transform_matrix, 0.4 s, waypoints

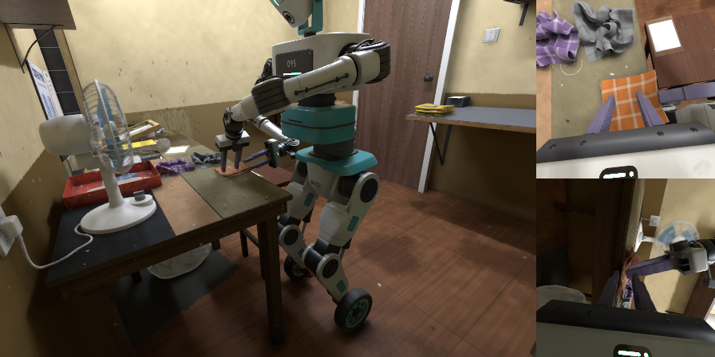R 237 -229 765, 99 1 -16, 16 1 99, 29. L 319 -233 771, 0 -44 -90, -100 0 0, 50. Base. Camera 707 748 1134, -47 -80 -38, -85 53 -6
right matrix: -0.010 0.155 0.988 0.237 1.000 0.006 0.009 -0.229 -0.005 0.988 -0.155 0.765; gripper: 0.029
left matrix: 0.003 -1.000 0.004 0.319 -0.899 -0.004 -0.438 -0.233 0.438 -0.002 -0.899 0.771; gripper: 0.050
base: 0.000 0.000 0.000

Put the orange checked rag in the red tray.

left matrix: 0.004 -1.000 0.001 0.306 -0.900 -0.004 -0.436 -0.232 0.436 0.000 -0.900 0.769
